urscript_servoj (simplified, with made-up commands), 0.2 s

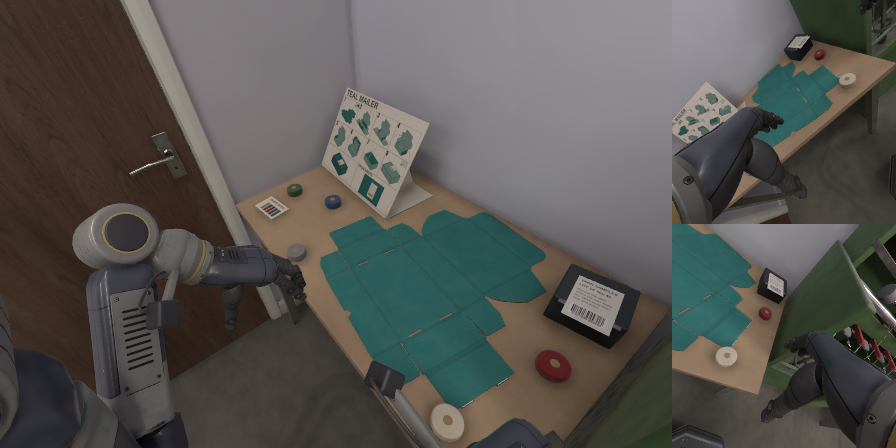R joints -47 22 -1 98 -26 -94 40, 423 57 192, 0 0 -100, 100 0 0, 96, tips 15 -12 123, 21 106 124, 4 106 125, -13 107 122, -28 104 102. L joints 19 1 52 133 37 -114 -49, 259 370 230, 0 0 -100, -100 0 0, 96, tips 15 12 123, 21 -106 124, 4 -106 125, -13 -107 122, -28 -104 102. Torso joints 675. Base. Camera 281 44 649, 25 70 -66, 89 -43 -12
right: servoj([-0.8208, 0.3844, -0.0232, 1.7182, -0.4588, -1.6331, 0.7037])
right: rq_move(0)
right: set_thumb([0.015, -0.012, 0.123])
right: set_index([0.021, 0.106, 0.124])
right: set_middle([0.004, 0.106, 0.125])
right: set_ring([-0.013, 0.107, 0.122])
right: set_little([-0.028, 0.104, 0.102])
left: servoj([0.3268, 0.0257, 0.9072, 2.3147, 0.6506, -1.9966, -0.8587])
left: rq_move(0)
left: set_thumb([0.015, 0.012, 0.123])
left: set_index([0.021, -0.106, 0.124])
left: set_middle([0.004, -0.106, 0.125])
left: set_ring([-0.013, -0.107, 0.122])
left: set_little([-0.028, -0.104, 0.102])
set_torso([0.675])
set_base([0.000, 0.000, 0.0000])

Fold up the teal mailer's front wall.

right: servoj([-0.8219, 0.3860, -0.0242, 1.7150, -0.4601, -1.6329, 0.7052])
left: servoj([0.3291, 0.0297, 0.9092, 2.3110, 0.6497, -2.0000, -0.8630])
set_base([-0.001, 0.024, -0.0107])
